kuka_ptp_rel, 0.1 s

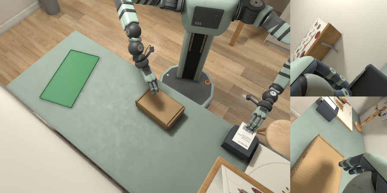R joints 137 50 39 106 29 -17 -74, 524 -210 1004, 3 3 -100, 69 72 4, 81, tips 13 -15 101, 18 90 104, 3 93 103, -10 94 100. L joints 90 57 34 87 -60 7 -89, 607 290 929, 76 -34 -55, -50 24 -83, 1, tips 13 -31 104, 17 -44 106, 4 -45 106, -11 -43 103. Torso joints 719. Base. Camera 1061 -83 1878, -46 -14 -88, -24 97 -3

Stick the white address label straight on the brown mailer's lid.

R: PTP_REL {A1 0.03, A2 -0.01, A3 0.01, A4 0.05, A5 0.02, A6 0.03, A7 0.04}
